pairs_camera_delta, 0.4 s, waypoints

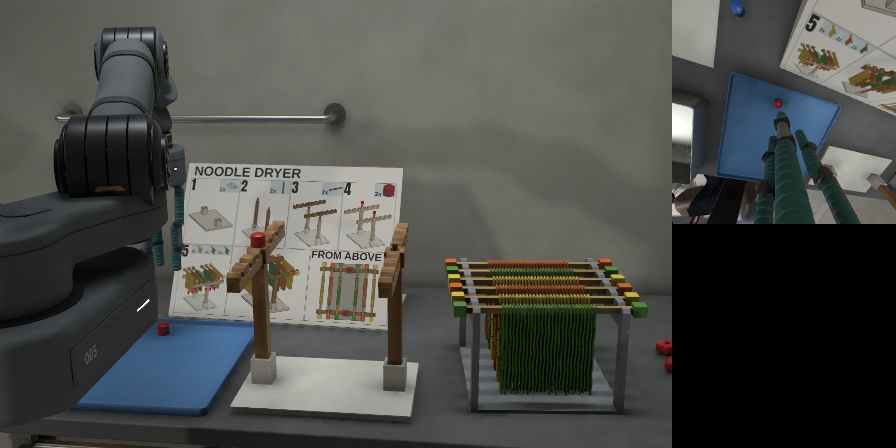R -299 65 1472, 2 97 26, 63 -21 75, 36. Base. Camera 581, -2 -97 -26

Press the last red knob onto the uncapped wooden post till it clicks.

position x=-8 y=+6 z=+9 rotation rx=+0.5 ry=+0.4 rz=+0.1 | base forward=+0 left=+0 turn_left=+0.0
